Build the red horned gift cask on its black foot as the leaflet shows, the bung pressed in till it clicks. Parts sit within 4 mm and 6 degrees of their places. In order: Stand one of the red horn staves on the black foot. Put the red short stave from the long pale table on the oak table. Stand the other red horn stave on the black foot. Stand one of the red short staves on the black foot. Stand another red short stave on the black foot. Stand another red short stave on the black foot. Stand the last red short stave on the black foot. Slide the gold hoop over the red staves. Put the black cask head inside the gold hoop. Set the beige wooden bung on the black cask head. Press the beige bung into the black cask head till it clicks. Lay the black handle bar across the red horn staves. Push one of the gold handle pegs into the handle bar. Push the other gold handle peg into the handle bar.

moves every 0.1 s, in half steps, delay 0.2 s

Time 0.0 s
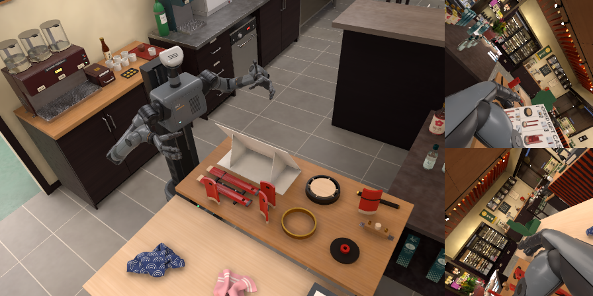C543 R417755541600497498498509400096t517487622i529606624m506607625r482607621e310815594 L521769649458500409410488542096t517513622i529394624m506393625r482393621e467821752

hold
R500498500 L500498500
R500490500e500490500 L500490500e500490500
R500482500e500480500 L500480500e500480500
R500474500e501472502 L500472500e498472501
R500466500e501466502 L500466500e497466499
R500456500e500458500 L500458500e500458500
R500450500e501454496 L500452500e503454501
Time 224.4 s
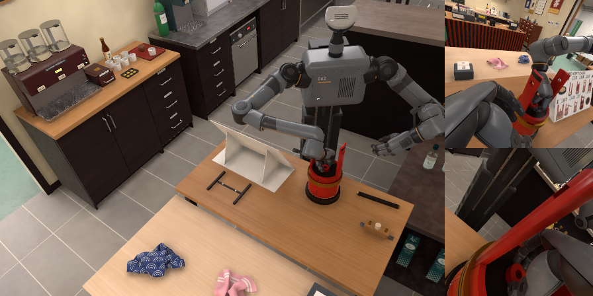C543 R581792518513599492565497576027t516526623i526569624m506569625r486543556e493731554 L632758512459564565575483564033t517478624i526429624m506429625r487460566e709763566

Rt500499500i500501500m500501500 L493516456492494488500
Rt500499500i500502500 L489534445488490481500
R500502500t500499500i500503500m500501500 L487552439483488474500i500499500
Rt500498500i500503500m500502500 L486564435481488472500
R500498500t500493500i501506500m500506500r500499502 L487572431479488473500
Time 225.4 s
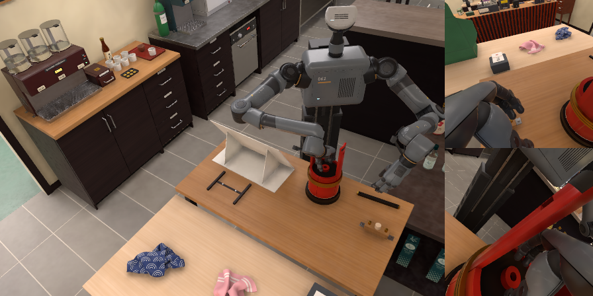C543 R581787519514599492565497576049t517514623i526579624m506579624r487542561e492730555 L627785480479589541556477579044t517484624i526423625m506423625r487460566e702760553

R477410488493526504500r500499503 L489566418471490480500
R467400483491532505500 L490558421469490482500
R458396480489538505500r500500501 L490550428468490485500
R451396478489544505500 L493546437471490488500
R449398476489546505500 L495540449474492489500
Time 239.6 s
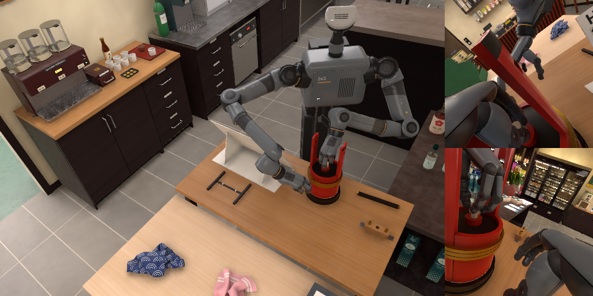C543 R550799497528594518583485447049t517514623i526579624m506579624r487541567e481729575 L580787519498600499551502586009t518468623i524447623m506438624r486457556e678774551

L500502500t501477489i499517493m500504500
Lt501478489m500499503
L501500502t497506504i500502500m500490509r500502511
Lt498505504i500502500m500493508
L500500500t498503504r500501508
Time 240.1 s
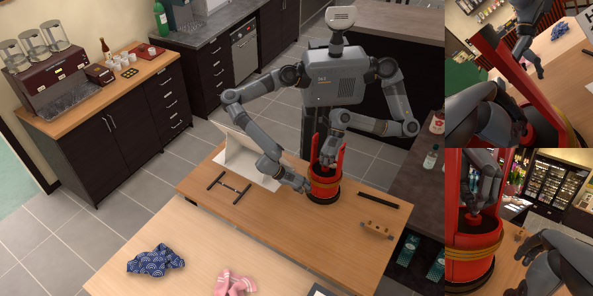C543 R550799497528594518583485447049t517514623i526579624m506579624r487541567e481729575 L580788519497600498551503586000t519455619i524447625m506455617r486457556e679775552

Lt499499501m500498502
Lt502486495i499509497m500506497r500500499
L500494500t504473487i499515493m500513493r500500497
L501480502t505468483i499518491m500515491
L501478502t504477489i499514494m500510495r500500497
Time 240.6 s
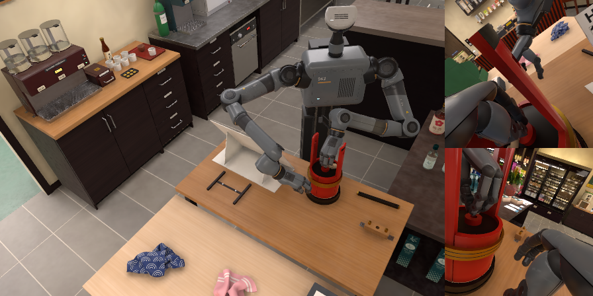C543 R550799497528594518583485447049t517514623i526579624m506579624r487541567e481729575 L580788519497600498551503586000t517458623i524448625m506448624r487459566e679775552

L500488500t502486494i499509497m500504498r500500497
Lt501495497i500505498m500501500r500500497
Lt500502499i500501499m500497501r500500497
hold
Lt500505501i501494502m500499500
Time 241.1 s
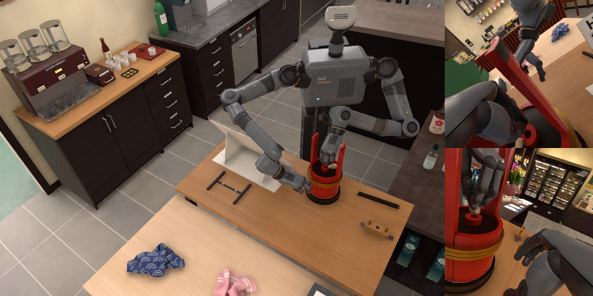C543 R550799497528594518583485447049t517514623i526579624m506579624r487541567e481729575 L580785519497600498551503586000t516457622i524448625m506451623r487459561e678774551

Lt499518503i502479504m500508488
Lt496539503i503466503m500512469r500500503
Lt500545500i504455497m500507460r500500506
Lt501535497m500499469
Lt503521495i502481495r500500504
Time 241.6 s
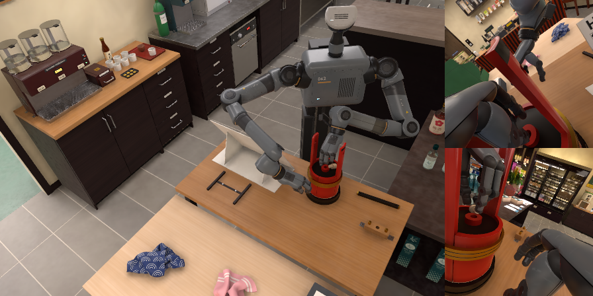C543 R550799497528594518583485447049t517514623i526579624m506579624r487541567e481729575 L580785519497600498551503586017t515476625i526428629m506458609r487460560e678774551

Lt501510497r500500502
Lm500498496
Lt500501500
Li500497499m500499497
hold
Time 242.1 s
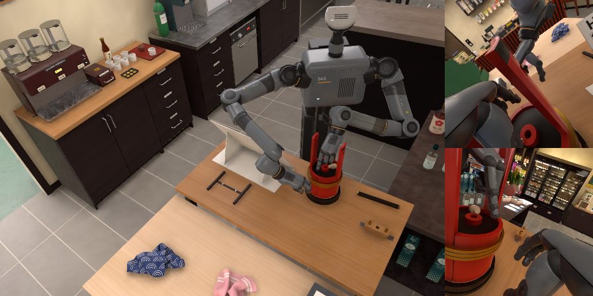C543 R550799497528594518583485447049t517514623i526579624m506579624r487541567e481729575 L580785519497600498551503586070t516514621i529398625m506457578r487460566e678774551

Lt501498501i500499500
L500496500t500493502i499506501
L500490500t500488502i499511501
L500486500t500490501i499512500
L500486500t500489500i499509499
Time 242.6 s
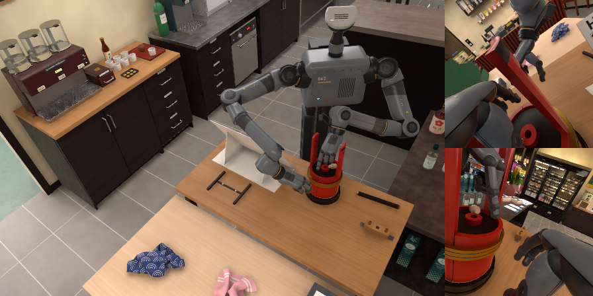C543 R550799497528594518583485447049t517514623i526579624m506579624r487541567e481729575 L580784519497600498551503586068t517511622i529399625m506456575r487460566e677774551

L501486502t500490500i499509500
L501486502t500488500i499511500
L500486500t500488500i499512500
L500486500t500489500i499511500
L503494503497490499500t500491500i499505500
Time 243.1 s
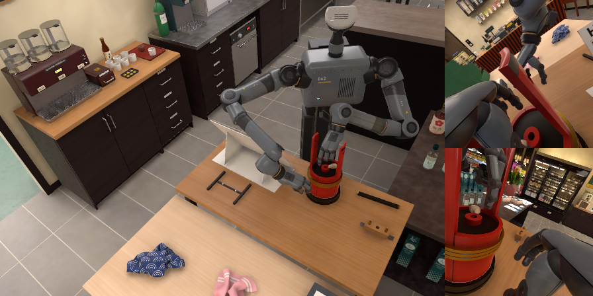C543 R550799497528594518583485447049t517514623i526579624m506579624r487541567e481729575 L580781519497600498551503586041t517493624i527417625m506456575r487460566e676773549

L507504510494476500500t500502500i500501500
L509508514490470501500t500500499i499506499r500500499
L509508514489468499500t500500499i500502500r500500501
L507508510491468499500t500495500
L509510508491468499500t500495500i500499500r500500501
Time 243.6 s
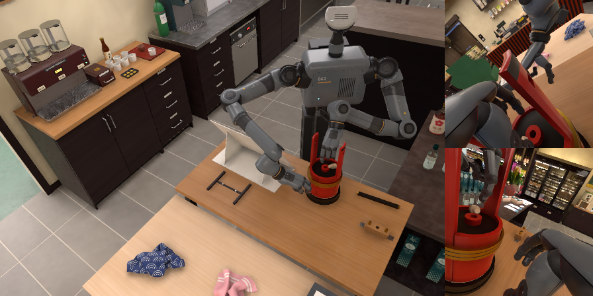C543 R550799497528594518583485447049t517514623i526579624m506579624r487541567e481729575 L582780521497600493538507592027t517485624i526427625m506456575r487460566e674775550

L510512505491468499500t500497500i500504499r500500499
L512510505491470499500t500500501i500500499r500500499
L513508500489470499500t500499500i500501500e462542552
L514508498489468499500t500499500i500498501e448560588
L516510497491468497500e451548585
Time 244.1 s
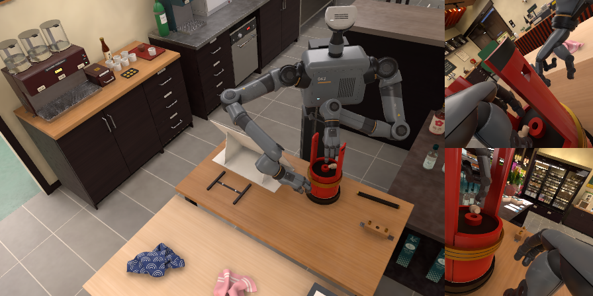C543 R550799497528594518583485447049t517514623i526579624m506579624r487540567e481729575 L585782523501599484509516598021t517480623i526431624m506456575r487460566e668778552

L517510495491468497500e459530569
L518512492491468499500e465522557
L518512490489468499500e469516548
L512508492491478499500e478510530
hold
